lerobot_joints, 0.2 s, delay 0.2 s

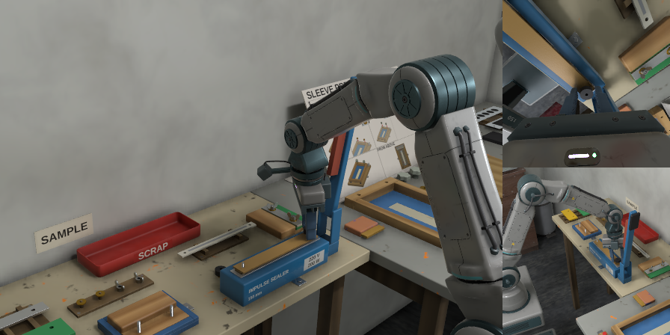R joints -5 22 -11 103 -4 53 117, 551 -64 80, 2 -14 -99, 86 -50 9, 33. Torso joints 383. Camera -312 742 727, 73 -55 -40, -59 -81 3
{"j1.pos": -5.0, "j2.pos": 22.5, "j3.pos": -11.2, "j4.pos": 102.8, "j5.pos": -4.3, "j6.pos": 53.1, "j7.pos": 117.3, "grip.pos": 30, "t1.pos": 382.6}

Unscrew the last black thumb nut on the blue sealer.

{"j1.pos": -12.4, "j2.pos": 23.4, "j3.pos": -20.7, "j4.pos": 102.8, "j5.pos": 0.4, "j6.pos": 52.9, "j7.pos": 155.6, "grip.pos": 30, "t1.pos": 382.6}
